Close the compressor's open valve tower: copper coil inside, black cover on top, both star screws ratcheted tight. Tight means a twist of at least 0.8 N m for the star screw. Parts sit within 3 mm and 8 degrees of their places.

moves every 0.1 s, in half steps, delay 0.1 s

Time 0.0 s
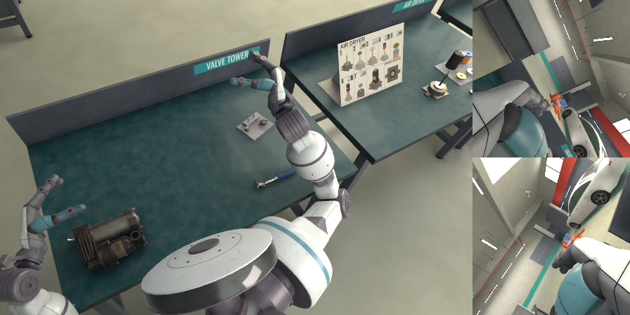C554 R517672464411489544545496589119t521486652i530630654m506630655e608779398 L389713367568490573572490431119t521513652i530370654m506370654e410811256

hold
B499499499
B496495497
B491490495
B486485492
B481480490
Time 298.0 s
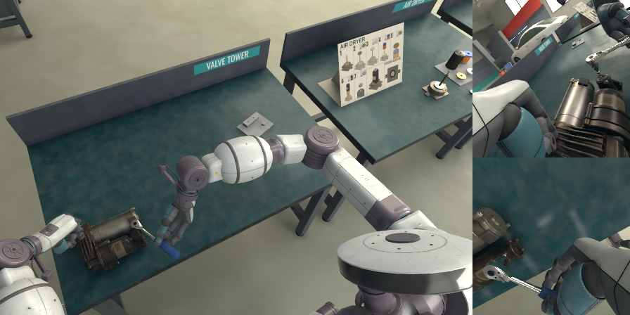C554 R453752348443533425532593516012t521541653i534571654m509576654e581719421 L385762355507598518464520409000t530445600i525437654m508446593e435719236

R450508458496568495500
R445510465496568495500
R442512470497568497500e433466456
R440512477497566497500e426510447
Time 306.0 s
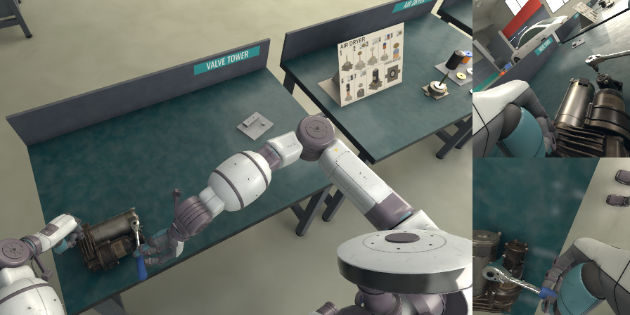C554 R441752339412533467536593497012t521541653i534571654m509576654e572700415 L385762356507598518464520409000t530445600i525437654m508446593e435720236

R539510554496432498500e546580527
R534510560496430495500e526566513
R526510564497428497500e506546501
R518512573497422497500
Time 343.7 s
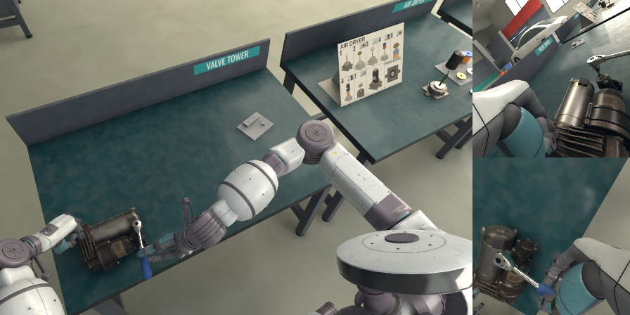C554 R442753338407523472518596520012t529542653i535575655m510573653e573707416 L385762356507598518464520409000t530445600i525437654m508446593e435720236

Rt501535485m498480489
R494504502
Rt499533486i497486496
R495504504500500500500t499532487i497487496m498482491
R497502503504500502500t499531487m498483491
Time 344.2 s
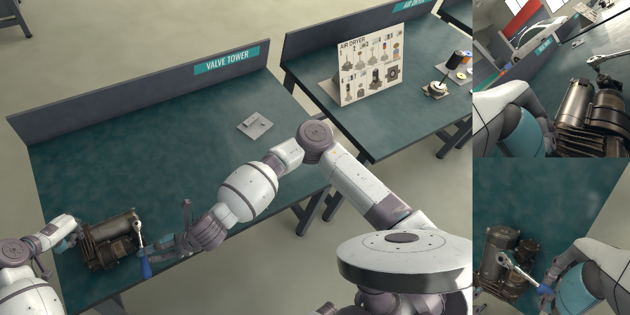C554 R442753338407523473517596523012t530542653i536575655m509572653e572706416 L385762356507598518464520409000t530445600i525438654m508446593e435720236

R497500503507500505500t498531488 L496542501
R496500501t497530488m498484492
R496502501
hold
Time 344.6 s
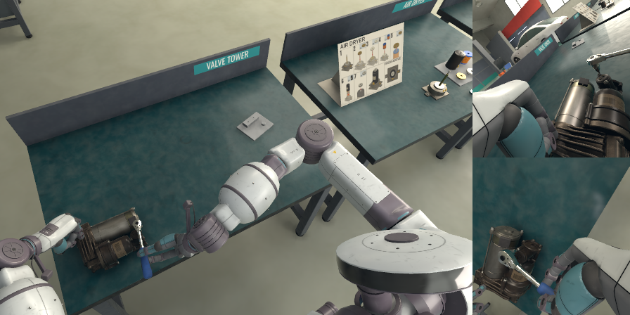C554 R443753338406522473515595526012t529542653i535576655m508572653e572706416 L385762356507598518464520409000t530445600i525437654m508446593e435720236

Rt497532487i497485495
R494502502t496533486 L496540501i499494501
R497486505 L496530501
R503476510504498499500e508470504 L496516498
R526476528509492495500e532456517 L497492500i499495501e499486498
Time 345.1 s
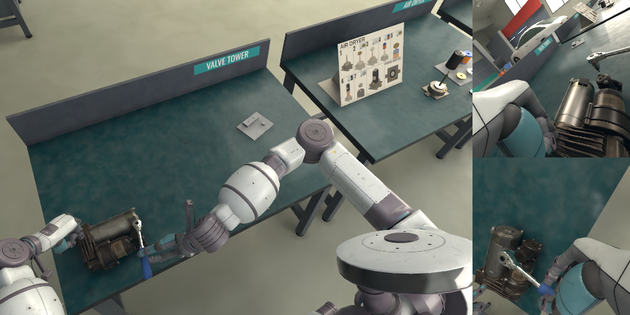C554 R443751338406522473515596526012t528542653i535576655m507572653e572705416 L385762356507598518464519409000t530445600i525437655m508446593e435720236

R552486545516484492500t495533486i497484494e557454531 L498464501e500480500
R573490561520478489500e579454539 L501432504i500497501e496476508
R584494565522476489500e587454540 L505420503i500501500e496476511
R588494570524474488500t495534485e592456536 L504434502i500503499e499482506
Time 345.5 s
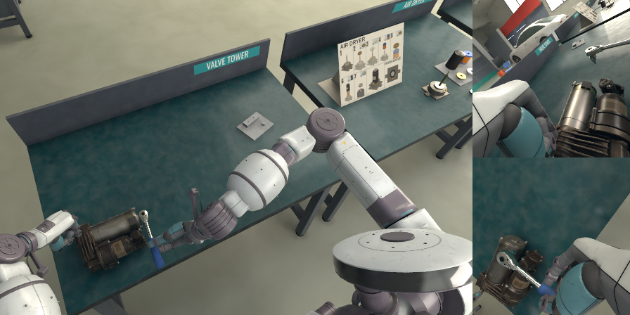C554 R452748346410530467517591537012t527542653i534576655m507572653e583696422 L384755356507598516464518408000t530445600i525436655m508446593e434717237

R585498570525474487500e592458530 L501458502i501505499e498488507
R583496569524474485500t494535484i498483494m500483491e592462528 L498482501
R584498568524474485500t494536484e590466522 L498496501e500500503
R584498568524474488500i497483494m501482491e592468518 Le500496500
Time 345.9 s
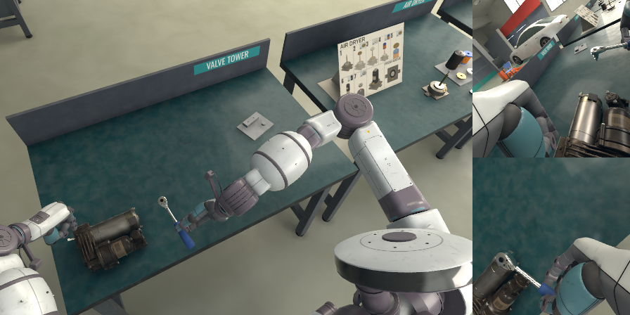C554 R471747361421544457516582555012t526542653i534575655m507573653e603687429 L385745356506598516464517408000t530445600i526439654m508446593e434714238

R584496568524474488500e591470513
R586496567524476485500e589474510
R584496565524476485500e589476507
R583500567524474488500t495534485i497485494e588482503
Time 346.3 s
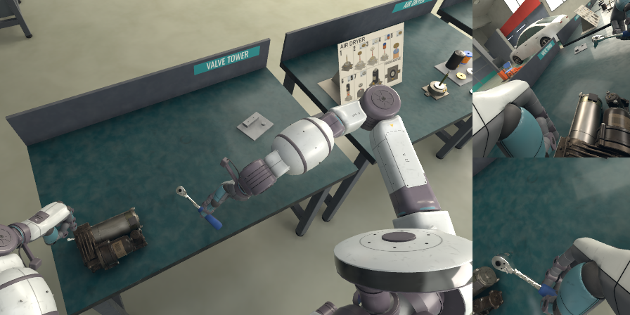C554 R490747375434558453511570571012t524542652i535575655m510575654e622681432 L385745356506599516464517408000t530445600i526440654m508446593e434714238

R583506567524474488500t495533486i497485495e587488502
R584508565524474488500e584494498
R584508565525476487500e581492495
R583514564525476487500t497532486i498487495e581502495
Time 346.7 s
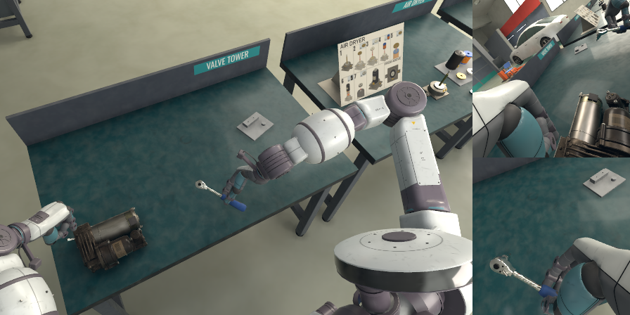C554 R508749389449572453502556583012t522542653i534574655m510575654e641678433 L384745356506598516464517408000t530445600i526440654m508446593e434713238

R582516562523476487500t497531487m497481491e579502492
R580518563523476487500t497530488i498488496e580504491
R582520562524476488500t497531487e581508488
R582522562524476488500t498532487e579514487
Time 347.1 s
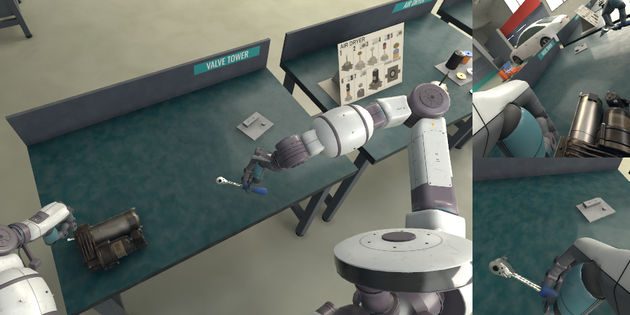C554 R527752403464584459490541591012t521542653i535574655m508575654e659679431 L384745356506598516464517408000t530445600i526440654m508446593e434713238

R581520561524476488500e577514483
R582520559523476487500e577514481
R582520559523476487500e578516478
R581522561524476488500e583538478
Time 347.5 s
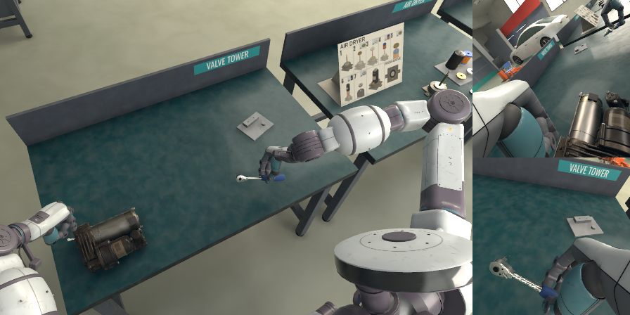C554 R545757416479593469477526594012t520542653i535574655m508575654e676682428 L384745356506599516464517408000t530445600i526440654m508446593e434713238

R582522559524476488500e579552477
R582524559521476488500e580542471 L500500500
R576526554520478489500
R556538540515484493500t499531487i498488495
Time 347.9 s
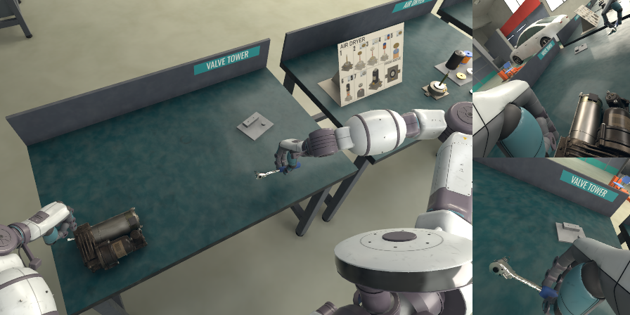C554 R563763430492598482461513591012t520542653i535574655m508575654e693690422 L384745356506598516464517408000t530445600i526440654m508446593e434713238

R533546525511490494500
R514548511
R504540502t499533486i497487495
R500524500501500502500t500535485i497486495m500479490
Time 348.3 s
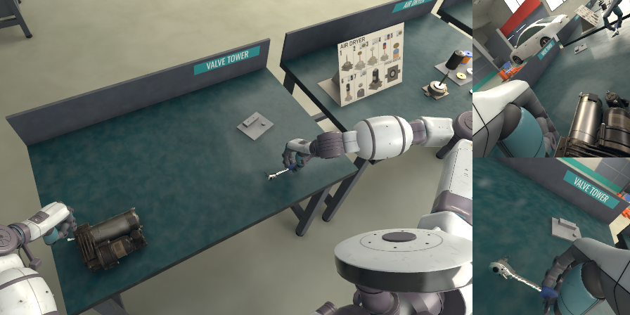C554 R571772437497599490454508589012t520541653i535574654m508575654e700696420 L384745356506599516464517408000t530445600i526440654m508446593e434714238

R500508500t500536484i497485494
hold
Rt501535485i496486495
Rt501534486i496488496
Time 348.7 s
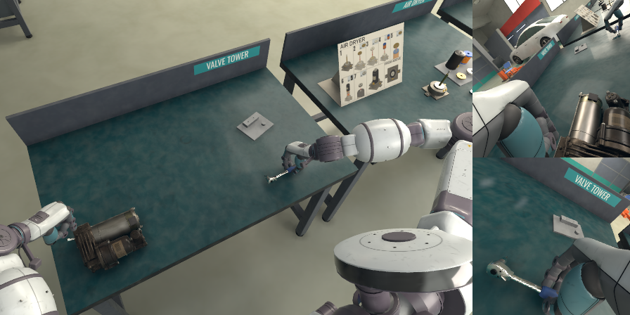C554 R572775437497599490454507589012t520542653i536573654m511575655e700697420 L384745356506599516464517408000t530445600i526440654m508446593e434714238

hold
R502496499t501532487m496480490
R503494497t501531488
R503494497t501530488m497481491
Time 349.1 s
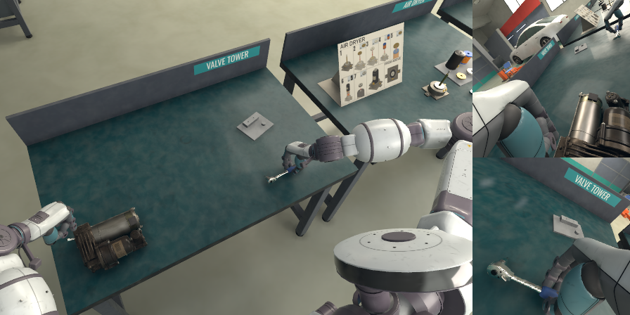C554 R572775437497599490454507589012t520542653i534573655m510575655e700697420 L384745356506599516464517408000t530445600i526440654m508446593e434714238

R502496499t502531488
Rt502533487i498486495m500481491
hold
hold
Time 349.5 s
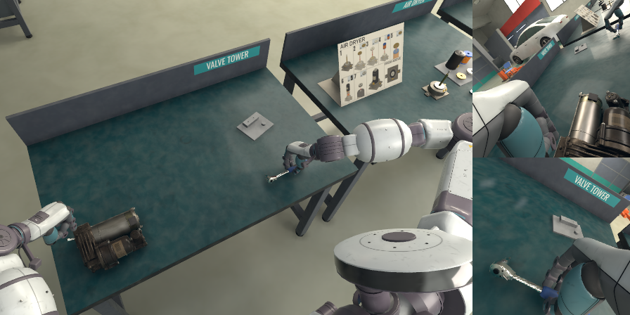C554 R572774436497599490454507589012t519542653i534574655m508575654e701697419 L384745356506599516464517408000t530445600i526440654m508446593e434714238

R500500500498502501500
R499504498498506504500
R496506498498508504500
R495508497498510504500t503532487e493494504
